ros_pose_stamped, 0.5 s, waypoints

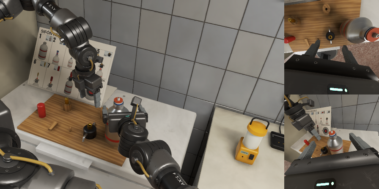R 504 -105 258, 56 78 -26, 81 -58 0, 110. L 496 64 202, 12 -1 -99, 7 -100 1, 72. Base. Camera -7 -607 842, 62 52 -58, 69 -72 10
right_pose: {position: {x: 0.5037, y: -0.1050, z: 0.2577}, orientation: {x: -0.707, y: -0.361, z: -0.541, w: 0.278}}
right_gripper: {position: 0.1100}
left_pose: {position: {x: 0.4958, y: 0.0644, z: 0.2018}, orientation: {x: 0.998, y: 0.034, z: 0.060, w: 0.005}}
left_gripper: {position: 0.0724}
base: {forward: 0.0000, left: 0.0000, turn_left: 0.000}

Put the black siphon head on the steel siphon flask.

right_pose: {position: {x: 0.5042, y: -0.1051, z: 0.2575}, orientation: {x: -0.707, y: -0.361, z: -0.541, w: 0.278}}
left_pose: {position: {x: 0.4945, y: 0.0656, z: 0.0790}, orientation: {x: 0.978, y: 0.208, z: 0.002, w: 0.000}}
